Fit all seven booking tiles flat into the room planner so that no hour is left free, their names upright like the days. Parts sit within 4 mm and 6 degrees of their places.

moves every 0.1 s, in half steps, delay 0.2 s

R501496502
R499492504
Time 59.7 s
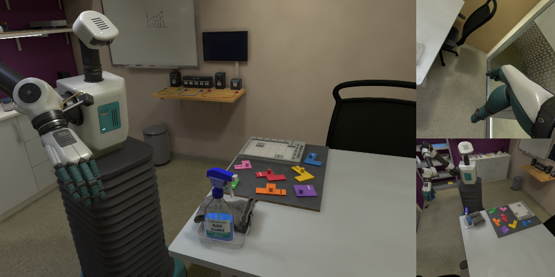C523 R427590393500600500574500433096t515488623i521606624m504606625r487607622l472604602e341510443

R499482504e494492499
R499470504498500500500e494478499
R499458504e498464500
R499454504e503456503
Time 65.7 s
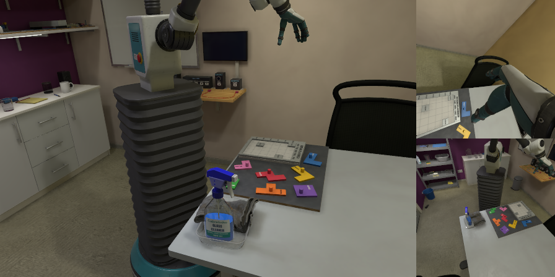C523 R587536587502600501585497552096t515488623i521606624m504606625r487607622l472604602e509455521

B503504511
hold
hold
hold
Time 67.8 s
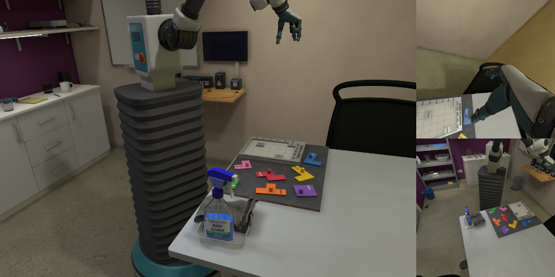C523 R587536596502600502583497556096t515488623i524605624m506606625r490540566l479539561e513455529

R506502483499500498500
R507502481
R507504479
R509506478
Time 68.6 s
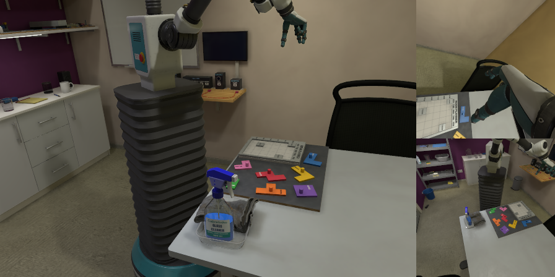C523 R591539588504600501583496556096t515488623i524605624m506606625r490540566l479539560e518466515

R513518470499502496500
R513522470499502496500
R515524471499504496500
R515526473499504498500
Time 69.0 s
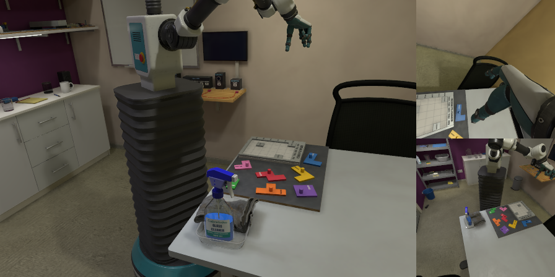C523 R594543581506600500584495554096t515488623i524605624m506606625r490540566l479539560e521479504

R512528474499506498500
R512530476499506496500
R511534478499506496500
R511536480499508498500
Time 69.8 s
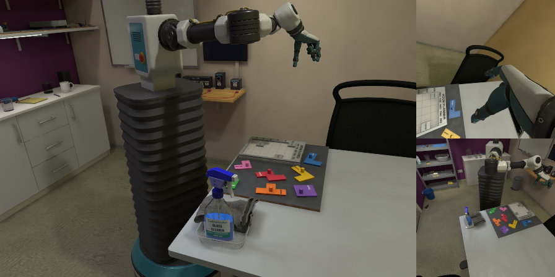C523 R601557569511599499588491547096t515488623i524605624m506606625r490540566l479539560e526519492

R500538498500510500500e498600518
R498540501500510502500e496594524
R495538503500510502500
R494536507499510504500
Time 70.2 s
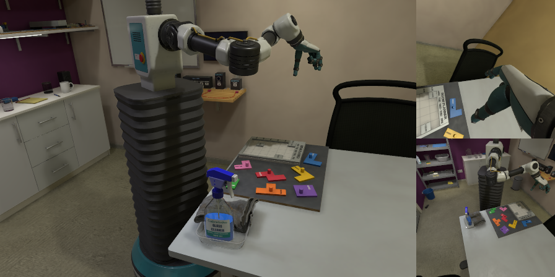C523 R601566567510599499591491540096t515488623i524605624m506606625r490540566l479539560e526540494

R492534508501510504500
R489530512501508504500
R487528511501508504500
R489526514501508504500
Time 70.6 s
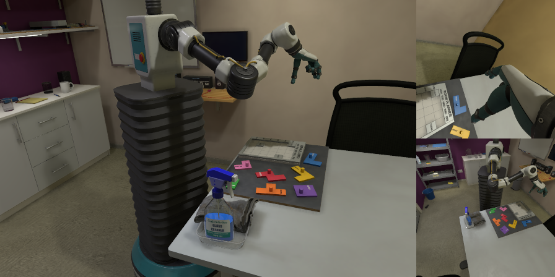C523 R600575567508600499594493533096t515488623i524605624m506606625r490540566l479539560e525559502

R489524514501508504500
R487522513499506506500
R487518511499506506500
R489514512501506504500
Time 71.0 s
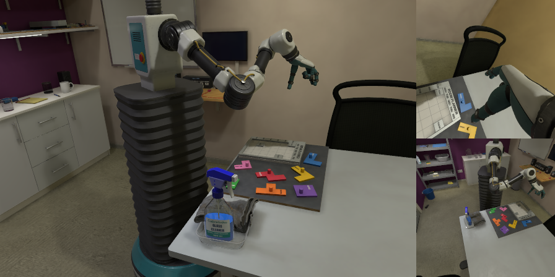C523 R598581569504600500596496527096t515488623i524605624m506606625r490540566l479539560e523570510

R491510510501504502500
R492506508500502502500
R492504506500502502500
hold
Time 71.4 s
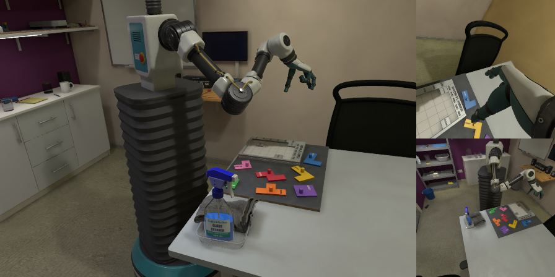C523 R595585571501600500597499523096t515488623i524605624m506606625r490540566l479539560e522577516

hold
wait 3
R497494503
R497494505
hold
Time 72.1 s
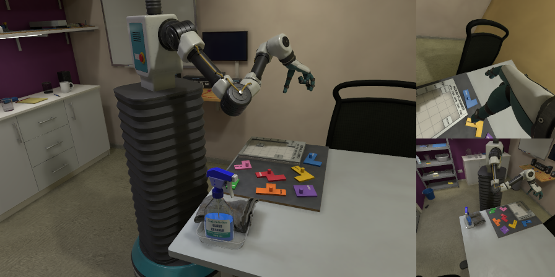C523 R594586572500600500597500522096t515488623i524605624m506606625r490540566l479539560e521579517

hold
hold
R502512500500508500500t500510501i500486501m500489500
R505530497500518500500t500512501i500485501m500488500
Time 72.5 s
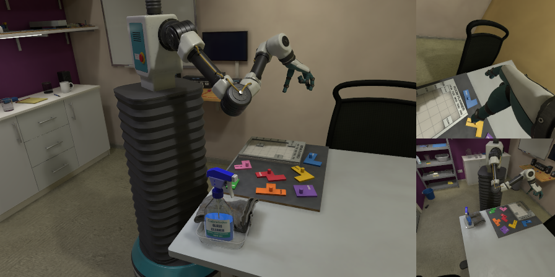C523 R594585572500600500597500522096t515488623i524605624m506606625r490540566l479539560e521579518

R507544496500528500500t500513501i500487500m500488500
R510554494498532500500t500512500i500489500m500488500
R511558496498534500500t500513500i500488500m500488500
R512558495500536500500t500512500i500488500m500488500
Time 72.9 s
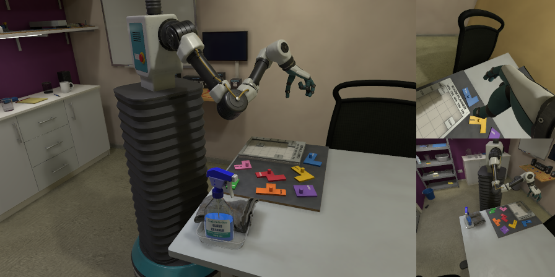C523 R596593571500600501600500507076t515501624i524590625m506594625r490540566l479539560e518585524

R510556494500534500500t500512500i500488500m500488500
R510558492498534500500t500511500i500488500m500488500
R510558492498536500500t500510500i500495500m500488500
R510558494500536498500t500509500i500494500m500495500
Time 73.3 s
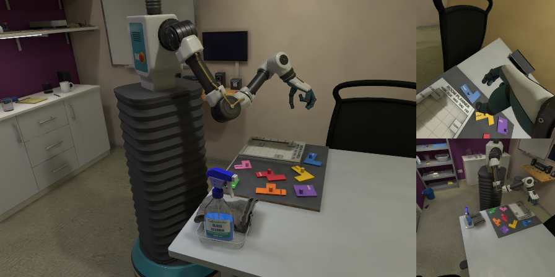C523 R598606569499600500598501482046t515515624i524574626m506578625r490540566l479539560e513593536

R510558494500534498500t500503500m500495500
R510558494498534500500t500503500m500497500
R510558494498534500500t500502499m500497499
R510556494500534500500t500507499i499496499m500496499r500500498l500500498
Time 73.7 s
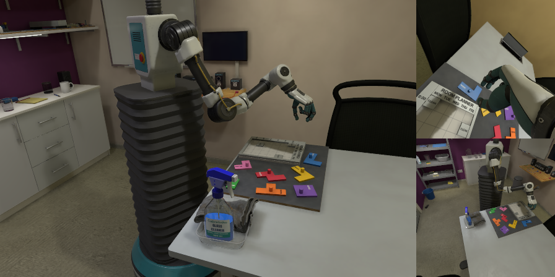C523 R601620567500600500590500456029t515524625i524567626m506569626r490540566l479539560e509597545

R510556492500534500500t500502500i500499500m500499500r500500499l501500500
R510556492500534500500t500504499i500498499m500498499r500500499l501500499
R510558492500534500500t500498500i500502500m500501500r500500501l500500501
R510556494499534498500
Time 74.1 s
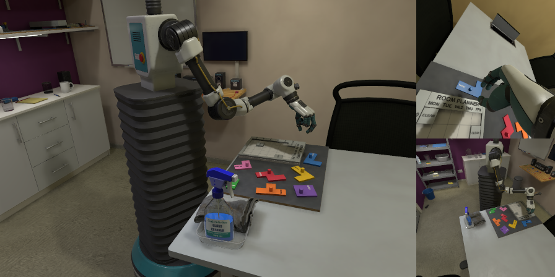C523 R603631566500600500578500437021t515529624i523564625m506566625r490540565l479539559e510597552

R510556492499536498500
R512556491500534500500t500499501m500501501
R520548486500530500500
R525540483500526500500
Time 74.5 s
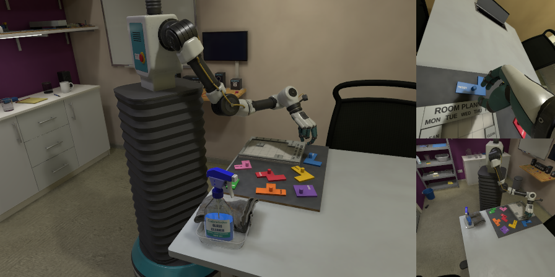C523 R606646564500600500556500417024t515527624i523566625m506566625r490540566l478539560e514595560

R520528484500518500500
R511516488500510500500
hold
R498496500
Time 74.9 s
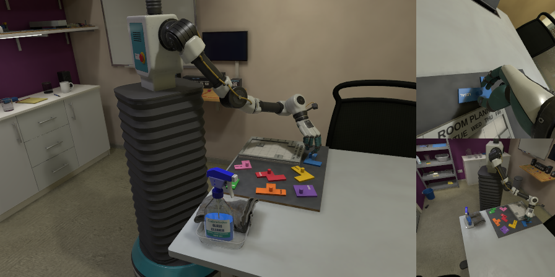C523 R611655561500600500542500409024t515527625i523566625m506567626r490540566l478539560e523589566

hold
hold
hold
hold
R496496499
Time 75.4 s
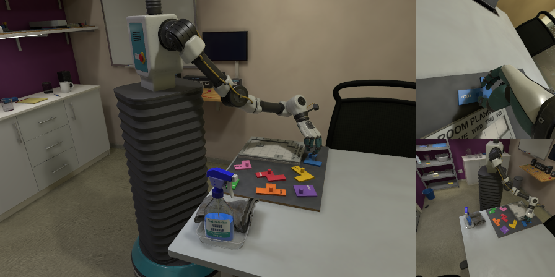C523 R612655560500600500541500409024t515527625i523566625m506567626r490540566l478539560e524588566

hold
hold
R498496500
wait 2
R496502501
R494510501t500501500
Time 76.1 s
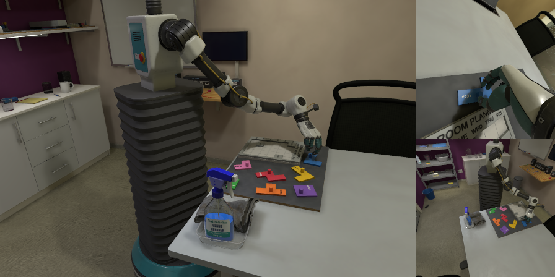C523 R611655560500600500541500409024t515527625i523566625m506567626r490540566l478539560e524588566

R494518501t500506499i500499500m500497499r500500499l501500499
R496520499t500505500i500496501m500495500r500501500l501500500
R496514499t500505500i500496500m500495500r500500501
R498506501t500503500i500495500m500496500r500500501
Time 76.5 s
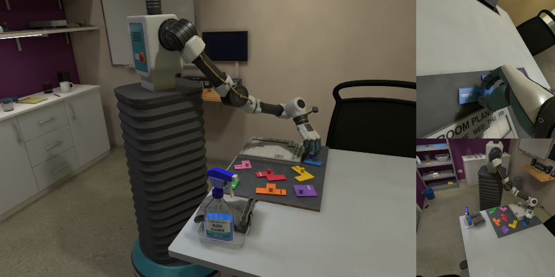C523 R611659560500600500541500409021t515530624i523566625m506566625r490540566l479539559e524588567

R498500501t500504500i500494500m500495500
Rt500504500m500495500
Rt500504500i500494500m500495500
Rt500499500i500499500m500495500
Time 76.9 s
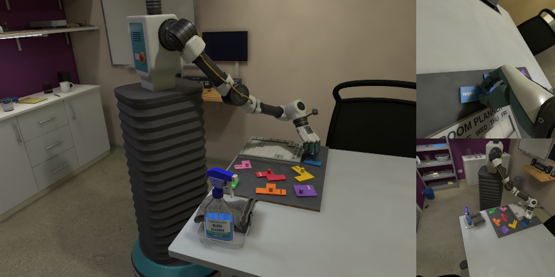C523 R611661560500600500541500409010t515534624i524560626m506560625r490540566l479539560e525587568

Rt500504499i500497499m500499499r500500499
Rt501509497i499496498m500498498r500500497l500500498
Rt501512496i499495498m500498498l500500497
Rt501509498i499496499r500500497
R498494500t501508498i499495499m500496499r500500497l501500497
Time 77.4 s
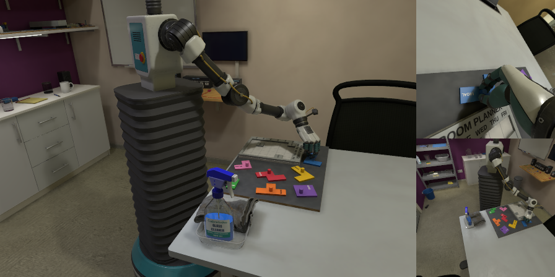C523 R611661560500600500541500409008t515534625i524558626m506557625r490540565l479539559e525587568

R496478501r500500497
R494460501500498498500r500500497l501501498
R485446505499492498500t501509497m500496498r500500497l500500498
R473442508498484500500i499494498l500500498
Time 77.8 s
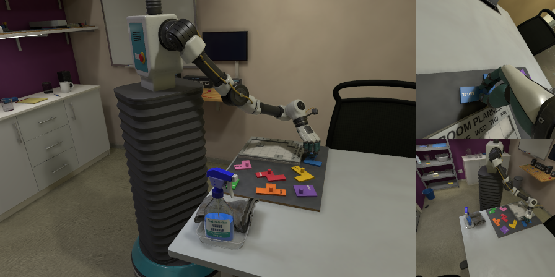C523 R611660560500600500541500409007t515536624i524558626m506557626r490540562l479539555e524588567

R471452510500474502500r500501497l500500498
R475470509500466500500t501510497m500495498l500501498
R484484507500464500500t501511497
R489494504500462500500r499501499l500501499
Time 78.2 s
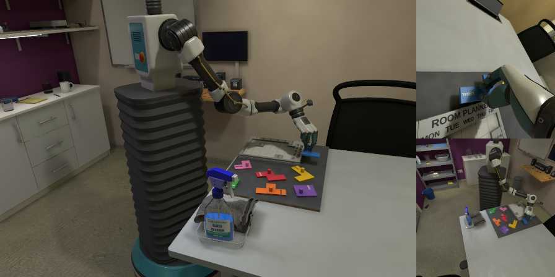C523 R607649561500600500551500414006t515536624i524558626m506557625r490540559l479540553e516594560

R493496503500462500500l500501499
R493496503500462500500
R493496503502462500500m499495497r500502499
R491498502502462500500
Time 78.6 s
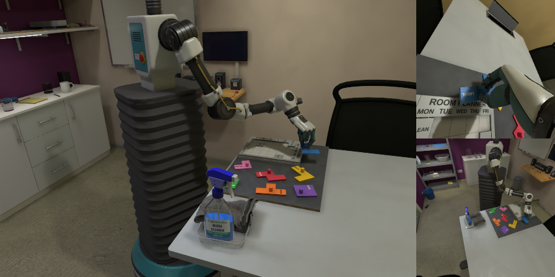C523 R604648562500600499573500432006t515536624i524558626m507557626r490541557l478541551e509598553

R491496502500462498500
R491496504500462498500
R493496504500462500500
R493496503500462500500
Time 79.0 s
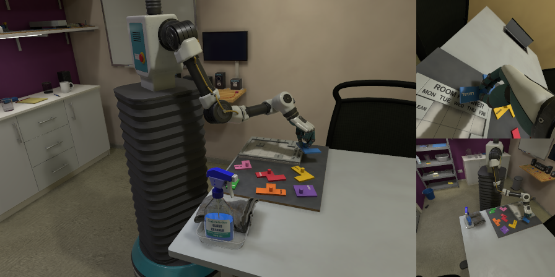C523 R603648563500600500590500456006t515536624i524558626m506557625r490543556l478541551e505599546

R493496503500462500500
R493496503500462498500
R493496503502462499500
R491498502500462500500
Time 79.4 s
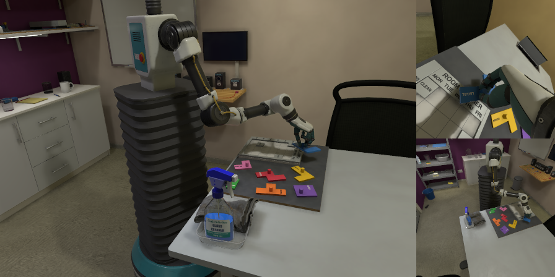C523 R602648563500600500599500483006t515536624i524558626m506557625r490543556l478541551e502598538

R493496503500462500500t502511496i498493497m500496498
R493496504500462500500
R493496503500460500500
R491498502500460500500
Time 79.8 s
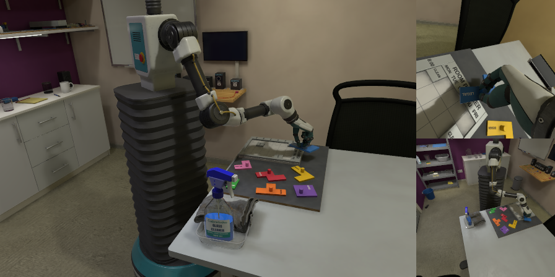C523 R600648563500600500599500512006t515536624i524558626m506557625r490543556l478541551e501597530

R493496503502462500500
R495496505502462500500
R493496504500462498500
R493496503500462498500
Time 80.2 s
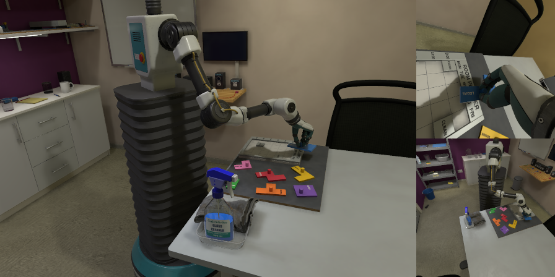C523 R599648564500600501592500540006t515536624i523558626m506557625r490543556l478541551e503593524

R493496503500462500500
R493496503500462500500
R493496504500462500500
R493496503500462500500
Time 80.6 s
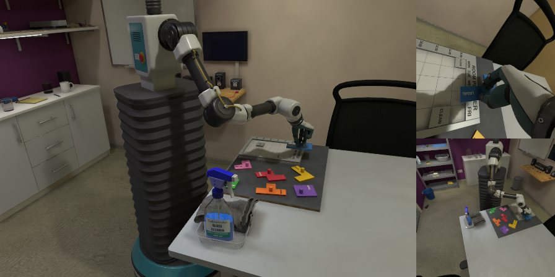C523 R598648564500600501576499565006t515536624i523558626m506557625r490543556l478541551e506589519

R493496504500462500500
R493496503500460500500
R493496503500460500500
R491498502500462498500
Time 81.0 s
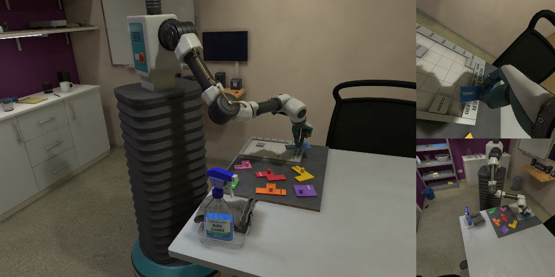C523 R597648565500600501555499583006t515536624i523558626m506557625r490543556l478541551e511586518

R493496504500462498500
R493496504500462500500
R493496504500460500500
R493496503500462500500
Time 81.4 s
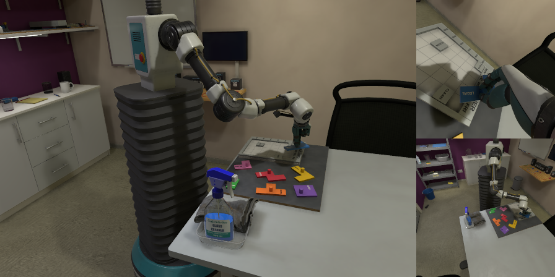C523 R596648565501600501529499596006t515536624i523558626m506557625r490543556l478541551e515584520

R493496503500462500500
R491498504498462500500
R491496504498462500500t501510497
R493496503500462500500
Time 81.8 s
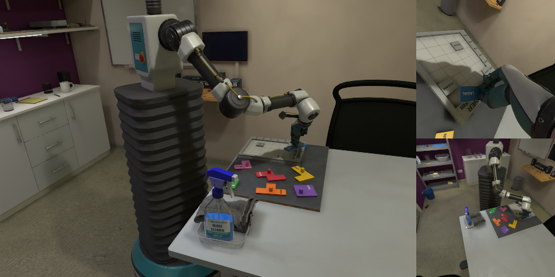C523 R595648566500600502500498600006t515536624i523558626m506557625r490543556l478541551e521583525

R493496503500460500500
R491496504500462500500
R482500506500462498500
R475508509500466498500
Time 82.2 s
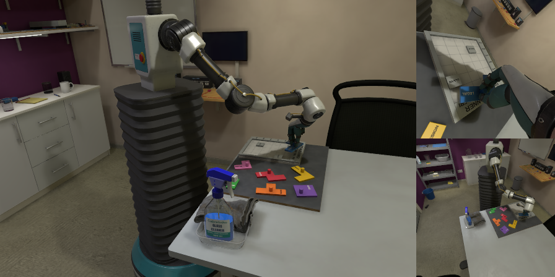C523 R593648566500600502471499596006t515536624i523558626m506557625r490543556l478541551e527582533

R471520508498474500500
R473526510498482500500
R482524506
R491516502500498500500
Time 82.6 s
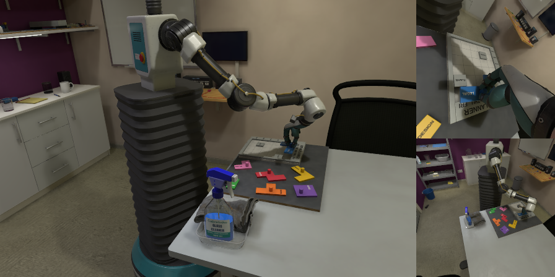C523 R589650568500600502448499586006t515536624i523558626m506557625r490543556l478541551e529583539

hold
R498498501
hold
hold
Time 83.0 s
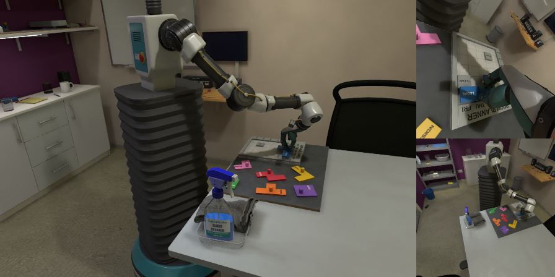C523 R587655568500600502445499583006t515536624i523558626m506557625r490543556l478541551e528584542

R500500498501496502500
R500502498501494504500
R500502500501496504500
R498502501
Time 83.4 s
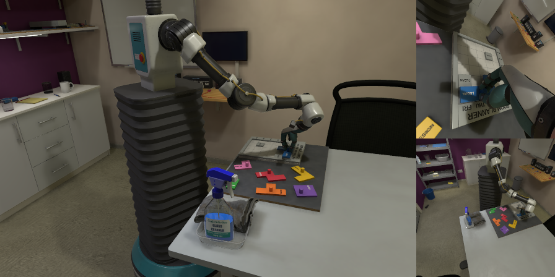C523 R587655568499600502444498583006t515536624i523558626m506557625r490543556l478541551e529583543

R496502501
R496504499
R497504497
R499502498500504500500
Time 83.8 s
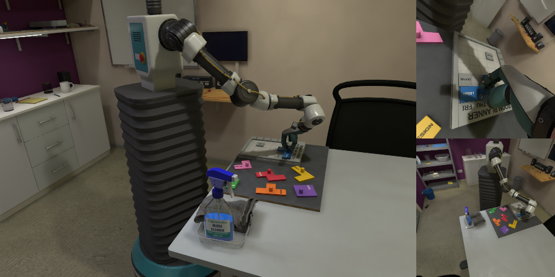C523 R587657568497600502443497582006t515536624i523558626m506557625r490543556l478541551e532581547

R498502500
hold
hold
Rt500508498i499495498m500497499
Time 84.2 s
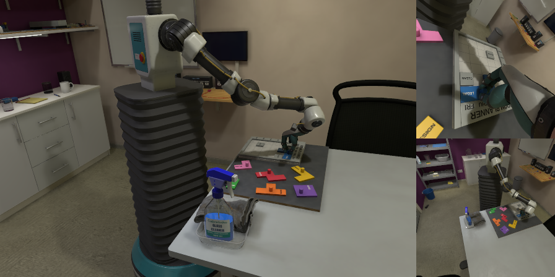C523 R588658568497600502444496583006t515536624i523558626m506557625r490543556l478541551e533580548

Rt500503500i500498500m500499500
R498494500t500499500i500501500m500501500
Rt500497500i500503500m500503500
Rt500495499i500505499m500505499
Rt500493500i500507500m500507500r500498503l500500503
R496494501t500495500i500506499m500507500r500497504l500499503
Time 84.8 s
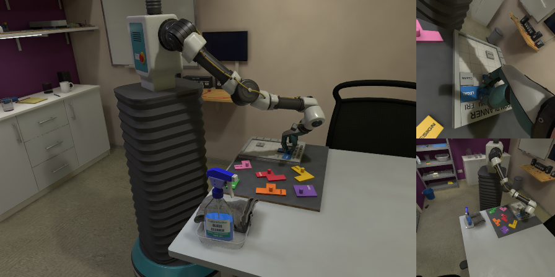C523 R588658568497600502444496583011t515534624i524560626m506559625r490543556l478541551e533580547

Ri500503500m500503501r500499505l501498506
Ri499500500r500499503l500499504
Ri500499500m500499500l500500503
Rr500500502l500500502
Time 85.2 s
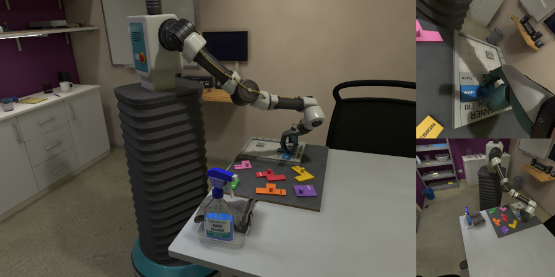C523 R588658568497600502444496583022t515529624i524567625m506566625r490541561l478540555e533580547

R498484501r500500502
R498464501r500500502
R487458495500496498500t500499500i500501500m500502500r500500502l501500501
R469466484499486498500r500500502
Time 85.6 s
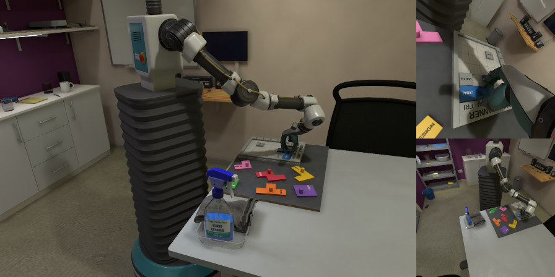C523 R588656568497600502444496583022t515528624i524565625m506565625r490540563l478540558e532580547

R449478472499476498500r500500502
R433486464499470498500t500499500l500499501
R424490457500466500500
R420494456500464500500
